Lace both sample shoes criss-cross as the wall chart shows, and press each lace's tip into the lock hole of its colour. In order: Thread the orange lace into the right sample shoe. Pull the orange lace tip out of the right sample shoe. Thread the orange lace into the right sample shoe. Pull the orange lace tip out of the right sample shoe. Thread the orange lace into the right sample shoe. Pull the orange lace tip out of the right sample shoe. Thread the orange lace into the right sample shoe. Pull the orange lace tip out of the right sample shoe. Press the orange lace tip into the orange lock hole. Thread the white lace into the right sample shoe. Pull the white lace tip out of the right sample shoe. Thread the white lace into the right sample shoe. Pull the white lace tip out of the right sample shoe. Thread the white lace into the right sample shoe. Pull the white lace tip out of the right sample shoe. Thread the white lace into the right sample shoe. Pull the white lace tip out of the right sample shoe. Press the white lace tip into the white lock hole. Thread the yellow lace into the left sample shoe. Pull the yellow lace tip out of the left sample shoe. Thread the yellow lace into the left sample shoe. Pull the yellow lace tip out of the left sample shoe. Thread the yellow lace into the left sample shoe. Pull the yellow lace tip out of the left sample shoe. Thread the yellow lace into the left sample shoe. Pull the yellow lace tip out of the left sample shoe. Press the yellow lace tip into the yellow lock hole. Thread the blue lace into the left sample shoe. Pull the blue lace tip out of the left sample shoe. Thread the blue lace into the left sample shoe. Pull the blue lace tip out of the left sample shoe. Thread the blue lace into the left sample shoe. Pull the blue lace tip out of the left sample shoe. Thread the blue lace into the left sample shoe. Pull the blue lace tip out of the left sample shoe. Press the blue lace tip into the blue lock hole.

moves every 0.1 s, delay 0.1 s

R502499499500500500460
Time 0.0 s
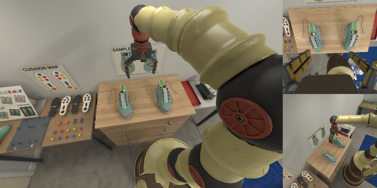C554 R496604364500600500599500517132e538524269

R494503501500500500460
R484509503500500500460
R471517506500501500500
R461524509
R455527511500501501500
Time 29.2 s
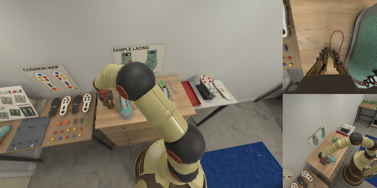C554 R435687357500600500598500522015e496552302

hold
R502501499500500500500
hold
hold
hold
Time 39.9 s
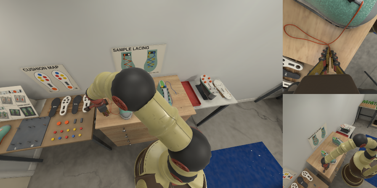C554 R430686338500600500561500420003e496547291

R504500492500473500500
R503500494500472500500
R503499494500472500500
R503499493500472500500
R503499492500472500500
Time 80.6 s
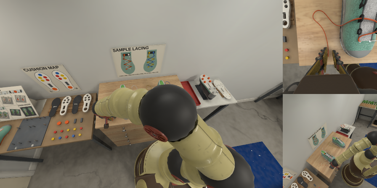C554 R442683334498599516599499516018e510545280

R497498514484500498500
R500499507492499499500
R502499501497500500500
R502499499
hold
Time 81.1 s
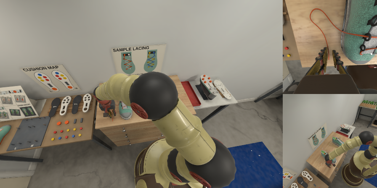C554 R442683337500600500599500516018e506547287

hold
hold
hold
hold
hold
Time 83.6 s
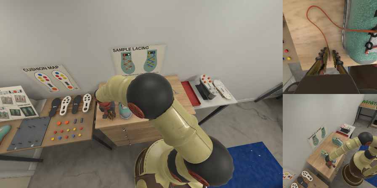C554 R441687336500600500600500510017e504548288

R501502499500500500483
hold
hold
R502500498
hold
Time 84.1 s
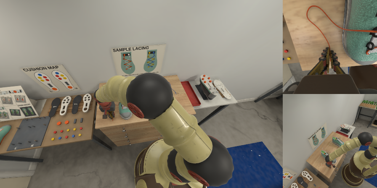C554 R441687336500600500600500510002e504548288

hold
hold
R502489499500498500500
R502479500501495500500
R503472504502485502500
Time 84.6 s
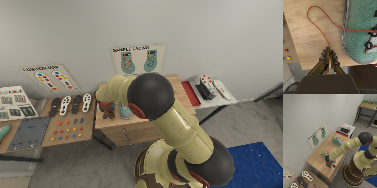C554 R441684336500600501599500513002e506547286

R505474507504475504500
R506475510505469505500
R506475511506467504500
R506476511507467503500
R506477511508467502500
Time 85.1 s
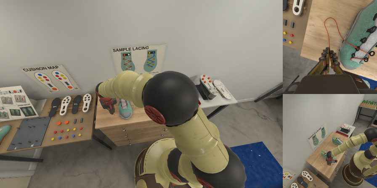C554 R443671341491599507579503561002e515541281

R506479510508467502500
R506479510509467502500
R506480510510467502500
R506481510511467501500
R506482510511467500500
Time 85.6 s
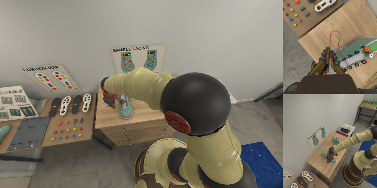C554 R445661347481597515532492594002e524537276

R506482511512467500500
R507484511512468499500
R508485511513470499500
R513491513510477499500
R518498514507485499500
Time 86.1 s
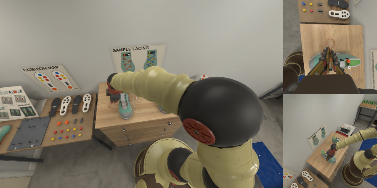C554 R449654353471593522480472594002e530536272

R520504513503493499500
R518506511
R513504507
R508502503
hold
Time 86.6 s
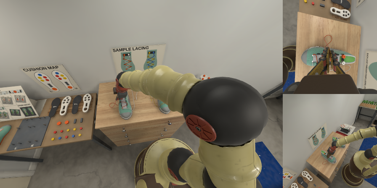C554 R456657358471593522474470592002e531536273

hold
hold
R502500500
R503502500
R505503500
R506502500
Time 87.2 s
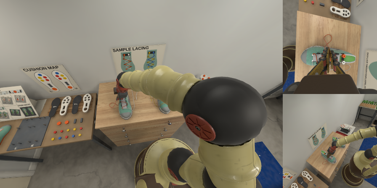C554 R456657358471593522474470592002e531537273

R507501501
R508500501
R507500501
R507500501
R507500501
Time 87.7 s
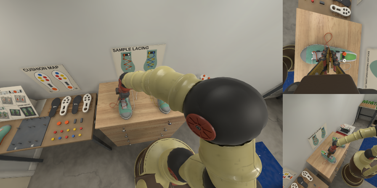C554 R459658359471593522474470592002e532537273

R507500501
R507500502
R507500502
R507500501
R505499500
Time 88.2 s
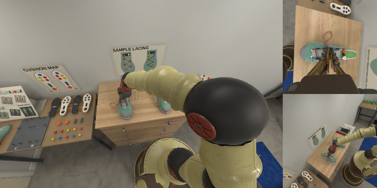C554 R462659360471593522474470592002e533537273

R501499499
hold
hold
hold
hold
hold
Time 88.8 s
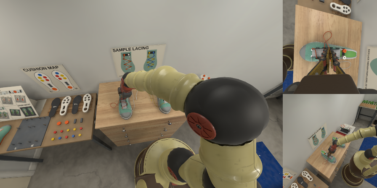C554 R462659360471593522474470592002e532537273

hold
hold
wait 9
R502498499
R503499499
R504499500
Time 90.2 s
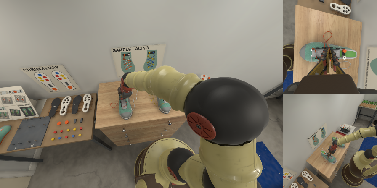C554 R462659360471593523474470592002e533537273

hold
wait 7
R502499499500500500500
hold
hold
hold
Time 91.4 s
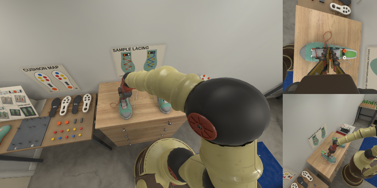C554 R462659360470593522474470592002e533537273

R501499499
hold
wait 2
R502498499500500500514
R502498499500500500510
hold
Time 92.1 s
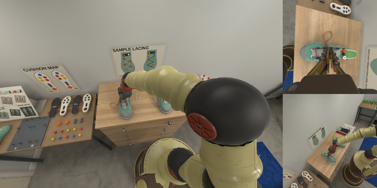C554 R462659360471593522474470592002e533537273

hold
hold
hold
R502499500500500501500
R506492499500500504500
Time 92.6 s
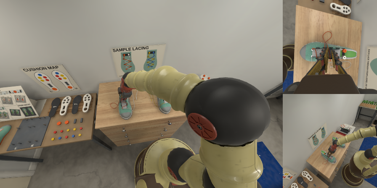C554 R462659360470593522474470592012e533537273

R511485497498499507500
R515485497496499514500
R515492500493498520500
R513498503492498524500
R511499505492498525500
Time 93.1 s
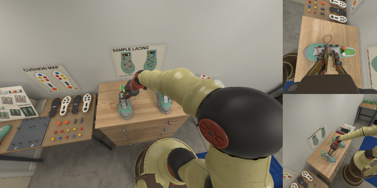C554 R467654360446583514480472594012e538540271

R510499504493498523500
R508499503496499515500
R505500501498500507500
R503500500
R502500499
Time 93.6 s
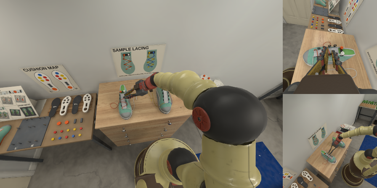C554 R470654361428569507485474595012e539544275

hold
Re500513493
hold
hold
Re499507497
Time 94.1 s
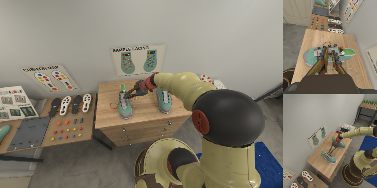C554 R470654362428569507485474595012e540546274

hold
hold
R503503501499499507500
R505507502498498514500
R506510502497498517500
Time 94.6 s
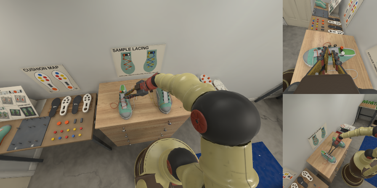C554 R471656362422563505485474596012e540549277

R505509503497498517500
R505508503497498517500
R505509502498498516500
R502507501498499514500
R500506500499499510500
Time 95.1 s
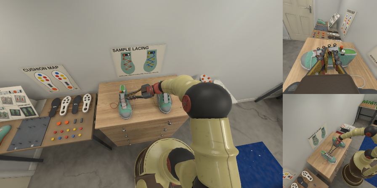C554 R472660363408539499489476596012e542559291

R497504500
R495502499500500502500
hold
R500500499
hold
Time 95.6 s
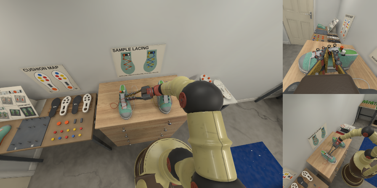C554 R471662363406535499490475596012e541561294

hold
R500499499
R500499499500500500494
R501499499500500500494
R502498499500500500494
R503497499
R505496500
R509496501500500500491
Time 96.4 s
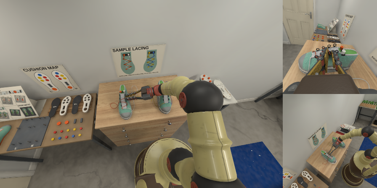C554 R471662363406535499490476596006e542561293

R513496502
R516497504
R517497504
R512497503
R505498500
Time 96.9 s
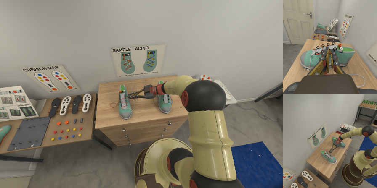C554 R478660365406535499490476597003e544561294

hold
hold
hold
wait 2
R510489502500500491500
R519478505500501482500
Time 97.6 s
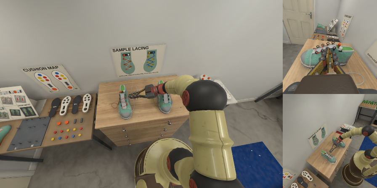C554 R478660365407536499490476597003e544559293

R525464507497504476500
R526459506493509476500
R523453505487516480500
R520450503482522486500
R518448501480526490500
